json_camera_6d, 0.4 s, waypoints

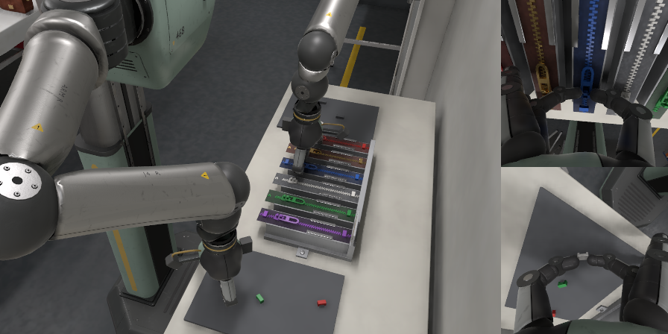R -53 233 852, 0 71 70, -31 -67 68, 10, tips 0 -16 128, 23 96 135, 0 11 130, -23 94 136. L 127 -6 1063, 2 71 70, -32 67 -67, 10, tips 0 17 129, 23 -94 137, 0 -11 131, -23 -91 137. Base. Camera 761, 0 -74 -67
{"right": {"position": [-0.053, 0.233, 0.852], "rotation": [-0.951, 0.215, -0.221, -0.308, -0.666, 0.680], "gripper": 0.010, "thumb": [0.000, -0.016, 0.128], "index": [0.023, 0.096, 0.135], "middle": [0.000, 0.011, 0.130], "ring": [-0.023, 0.094, 0.136]}, "left": {"position": [0.127, -0.006, 1.063], "rotation": [0.947, 0.214, -0.241, -0.322, 0.671, -0.668], "gripper": 0.010, "thumb": [0.000, 0.017, 0.129], "index": [0.023, -0.094, 0.137], "middle": [0.000, -0.011, 0.131], "ring": [-0.023, -0.091, 0.137]}, "base": [0.000, 0.000, 0.000]}

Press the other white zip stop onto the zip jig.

{"right": {"position": [-0.053, 0.225, 0.844], "rotation": [-0.951, 0.215, -0.221, -0.308, -0.666, 0.680], "gripper": 0.000, "thumb": [0.000, -0.014, 0.127], "index": [0.023, 0.095, 0.135], "middle": [0.000, 0.008, 0.129], "ring": [-0.023, 0.094, 0.136]}, "left": {"position": [0.127, -0.007, 1.063], "rotation": [0.947, 0.215, -0.240, -0.322, 0.672, -0.667], "gripper": 0.011, "thumb": [0.000, 0.018, 0.129], "index": [0.023, -0.093, 0.137], "middle": [0.000, -0.012, 0.131], "ring": [-0.023, -0.092, 0.137]}, "base": [0.000, 0.000, 0.000]}
